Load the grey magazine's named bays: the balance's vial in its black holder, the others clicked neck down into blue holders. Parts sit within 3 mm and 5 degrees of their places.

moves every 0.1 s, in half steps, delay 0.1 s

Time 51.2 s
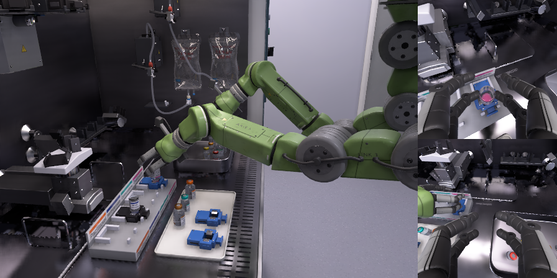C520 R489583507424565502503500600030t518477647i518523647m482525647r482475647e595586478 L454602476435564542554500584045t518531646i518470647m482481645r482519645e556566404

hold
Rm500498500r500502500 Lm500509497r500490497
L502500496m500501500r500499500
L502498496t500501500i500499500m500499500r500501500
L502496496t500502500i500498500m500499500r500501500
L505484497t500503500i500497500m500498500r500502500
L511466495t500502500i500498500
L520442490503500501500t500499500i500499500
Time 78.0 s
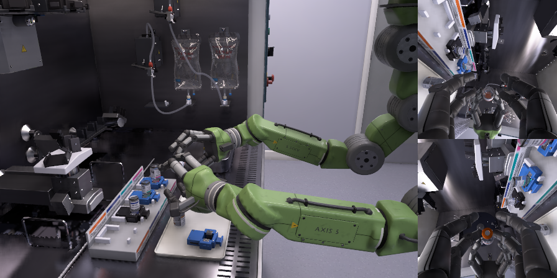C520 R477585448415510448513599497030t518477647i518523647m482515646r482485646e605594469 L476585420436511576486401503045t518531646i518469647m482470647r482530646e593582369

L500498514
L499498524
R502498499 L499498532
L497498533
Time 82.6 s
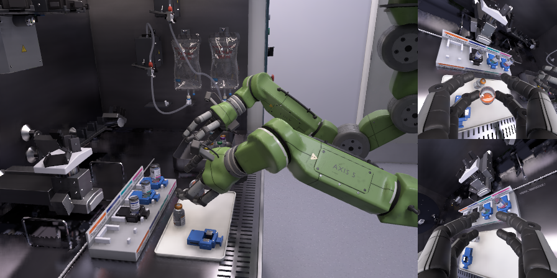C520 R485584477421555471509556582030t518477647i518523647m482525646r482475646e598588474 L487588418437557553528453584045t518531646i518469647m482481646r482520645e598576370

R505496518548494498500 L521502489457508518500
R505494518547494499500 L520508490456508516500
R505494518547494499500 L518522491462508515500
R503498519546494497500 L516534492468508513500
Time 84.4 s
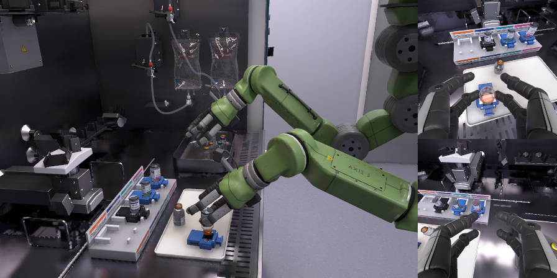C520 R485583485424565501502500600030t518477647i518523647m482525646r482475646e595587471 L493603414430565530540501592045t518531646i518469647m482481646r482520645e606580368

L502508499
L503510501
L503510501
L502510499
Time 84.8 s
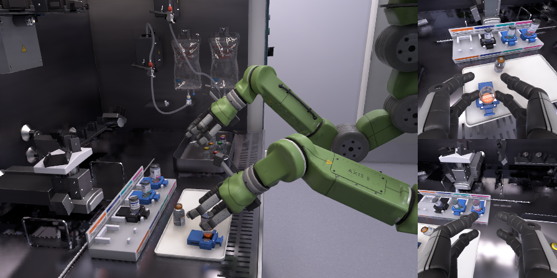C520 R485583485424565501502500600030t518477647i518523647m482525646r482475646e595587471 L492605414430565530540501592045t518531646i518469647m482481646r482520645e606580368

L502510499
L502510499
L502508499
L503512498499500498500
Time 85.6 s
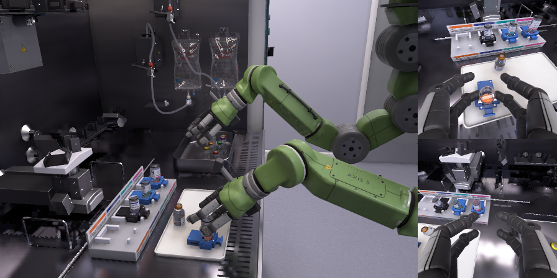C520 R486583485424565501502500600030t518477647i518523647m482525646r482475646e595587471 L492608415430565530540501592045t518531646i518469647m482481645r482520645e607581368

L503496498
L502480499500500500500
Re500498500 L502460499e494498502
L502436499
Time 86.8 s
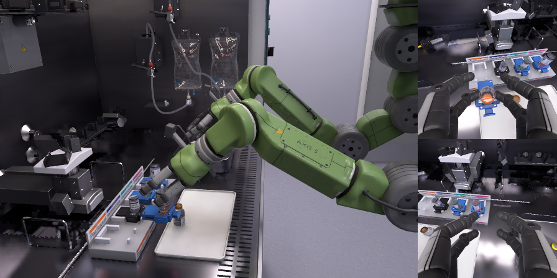C520 R485584485424565502502500600030t518477647i518523647m482525646r482475646e595587471 L466588411429565525533500594045t518531646i518469647m482481645r482520645e583574375

L413506508
L422512512501498502500
R503498501 L435520510
L461530506
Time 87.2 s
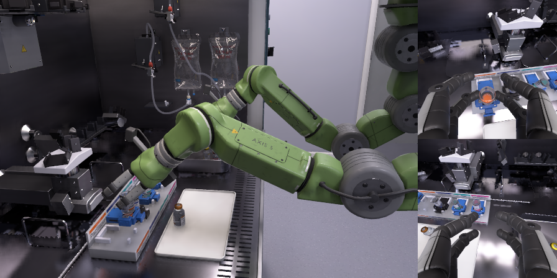C520 R485583485424565502502500600030t518477647i518523647m482525646r482475646e595587471 L448589412428565524532500595045t518531646i518469647m482481645r482520645e566569379

L488536503
L503532501
L504518500
L504508500
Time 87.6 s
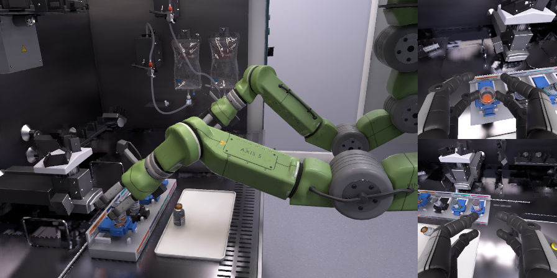C520 R486583485424565501502500600030t518477647i518523647m482525646r482475646e596587471 L443597413428565524531501595045t518531646i518469647m482481645r482520645e562570379

hold
hold
hold
L502498499
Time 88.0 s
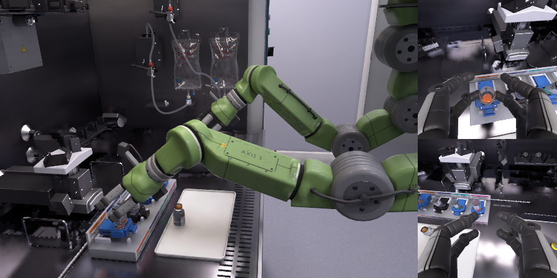C520 R485583485424565501502500600030t518477647i518523647m482525646r482475646e595587471 L443597413427565524531501595045t518531646i518469647m482481645r482520645e562571379

L502498499
hold
L503500501498500501500
L503504501
L503510501
L502512499
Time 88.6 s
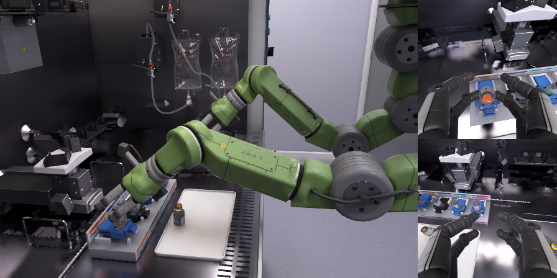C520 R486583485424565501502500600030t518477647i518523647m482525646r482475646e595587471 L443598413427565523531501595045t518531646i518469647m482481645r482520645e562571379

L502514499
L502514499
L503514498
hold
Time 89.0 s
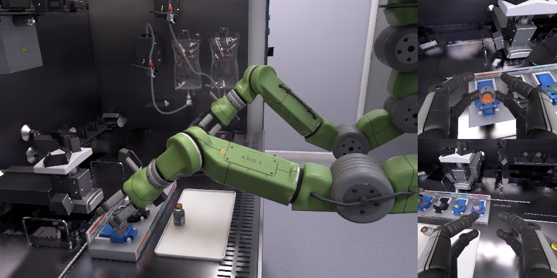C520 R485583485424565501502500600030t518477647i518523647m482525646r482475646e595587471 L443602413427565523531501595045t518531646i518469647m482481645r482520645e563572379

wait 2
L502502499m500514495r500486495
L502500499m500505499r500495499
Li500499500m500499500r500501500
L502498499t500502500i500498500m500499500r500501500
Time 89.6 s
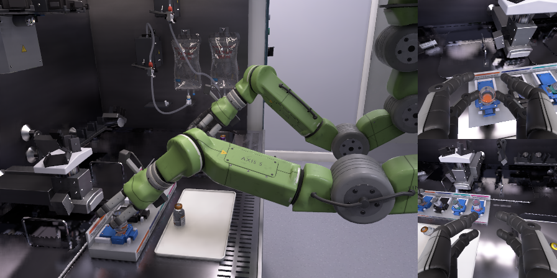C520 R486583485424565501502500600030t518477647i518523647m482525646r482475646e595587471 L443602413427565523531501595045t518531646i518469647m482480646r482521645e563572379

L506486498t500503500i500497500m500498500r500501500
L511470498r500501500
L520448494t500499500i500499500m500499500
L532432491i500501500
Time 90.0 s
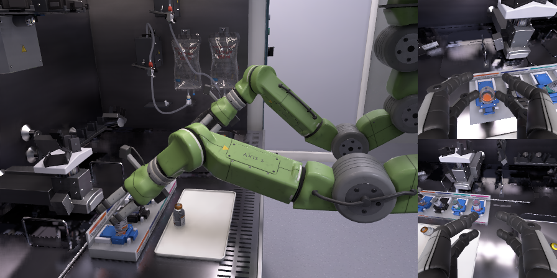C520 R485583485424565501502500600030t518477647i518523647m482525646r482475646e595587471 L444599413427565523531501595050t518533646i518467647m482478646r482522645e563571379

L554436480m500496500r500504500
L575450469500502500500m500492501r500507501
L590466459i500501500m500492501r500507501
L594480454502502499500r500505501
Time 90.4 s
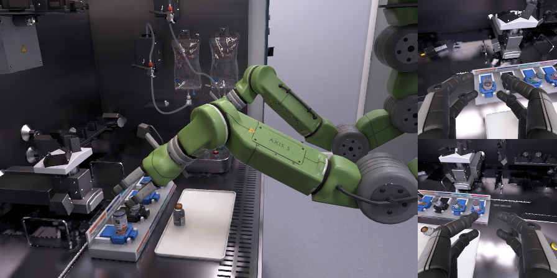C520 R486583485424565501502500600030t518477647i518523647m482525646r482475646e595587471 L457585408427564524532502595048t518531646i518468647m482473646r482527646e572570377

L575488462m500497500
L549492476
L524496489r500501500
hold
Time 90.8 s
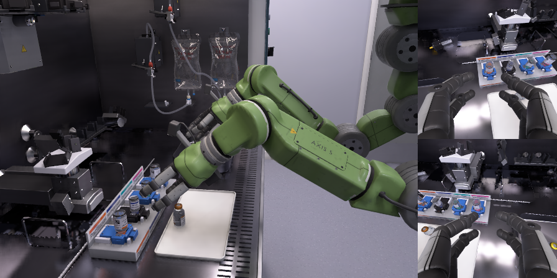C520 R486583485424564501502500600030t518477647i518523647m482525646r482475646e595587471 L471583401427564525533501594047t518531646i518468647m482469647r482531647e586572372

L502500499
hold
hold
hold
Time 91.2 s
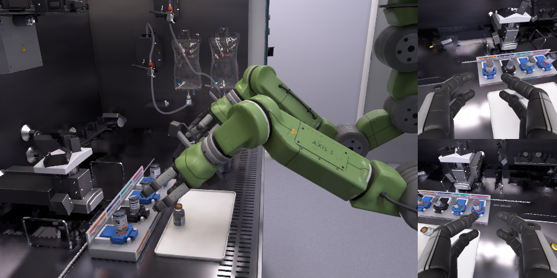C520 R485583485424565501502500600030t518477647i518523647m482525646r482475646e595587471 L472583401427564525533501595047t518531646i518468647m482469647r482531647e587572372

hold
hold
hold
hold
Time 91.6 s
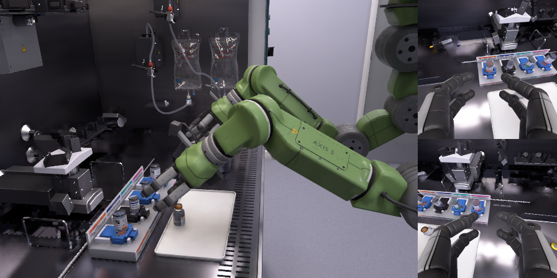C520 R486583485424565501502500600030t518477647i518523647m482525646r482475646e595587471 L472583401427564525533501595047t518531646i518468647m482469647r482531647e587572372

hold
hold
hold
hold
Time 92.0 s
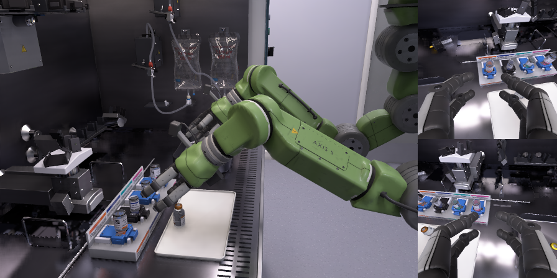C520 R486583485424565501502500600030t518477647i518523647m482525646r482475646e595587471 L472583401428564525533501595047t518531646i518468647m482469647r482531647e587572372

done
